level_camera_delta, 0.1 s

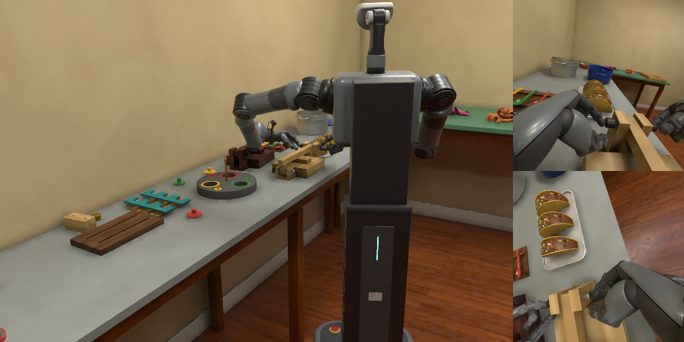R 285 624 2202, -87 45 18, 48 80 34, 3, tips 17 32 123, 25 59 124, 6 44 75, -13 40 67. L 167 633 2272, 75 63 -20, -34 11 -94, 4, tips 17 -32 123, 25 -61 124, 6 -44 75, -13 -40 67. Base. Camera 712, -1 31 95, 100 4 0

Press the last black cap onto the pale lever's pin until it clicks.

R490498503501498502502t500500500i500504502m500500499r500500501 L514503492499504499501t500500500i500499500m500500501r500500500 B500500500
